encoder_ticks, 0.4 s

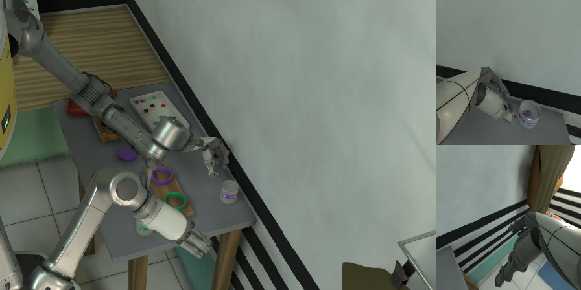R joints 17 37 -26 136 9 -97 94, 570 -242 1014, 32 39 -86, 77 -64 0, 104, tips 9 -10 133, 25 112 135, 7 113 135, -11 113 131. L joints 29 19 -47 94 -12 -83 121, 695 110 872, 46 -32 -83, -57 -82 0, 6, tips 17 -35 123, 18 -67 124, 7 -47 80, -11 -43 71. Torso joints 788. Camera 454 -1177 2162, 12 73 -67, 99 -6 12
2241,2469,1752,3596,2150,945,3122,104,9,-10,133,25,112,135,7,113,135,-11,113,131,2382,2265,1511,3119,1911,1102,3427,6,17,-35,123,18,-67,124,7,-47,80,-11,-43,71,788

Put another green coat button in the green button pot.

2243,2469,1752,3596,2151,943,3122,104,9,-10,133,25,112,135,7,113,135,-11,113,131,2275,2414,1542,3272,1965,1184,3371,6,17,-34,123,18,-67,124,7,-47,80,-11,-43,71,787
